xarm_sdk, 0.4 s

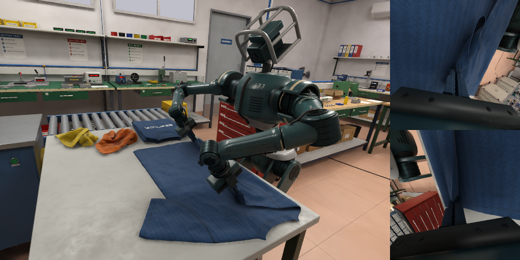R 249 -246 828, -58 -1 -82, 82 1 -58, 3. L 371 254 833, -57 0 -82, -82 0 57, 3. Base. Camera 836 724 1274, -49 -81 -33, -86 50 6
right.set_servo_cartesian([249.3, -246.1, 827.9, -144.8, 0.1, 90.4])
right.set_gripper_position(25)
left.set_servo_cartesian([371.1, 254.0, 833.1, 145.1, 0.1, -90.0])
left.set_gripper_position(25)
base.move(0.0, 0.0, 0.0)

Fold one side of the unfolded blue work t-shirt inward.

right.set_servo_cartesian([251.8, -250.8, 828.0, -144.7, 0.1, 90.5])
right.set_gripper_position(0)
left.set_servo_cartesian([373.8, 249.4, 832.4, 145.1, 0.2, -90.1])
left.set_gripper_position(3)
base.move(-2.9, 2.9, 0.0)
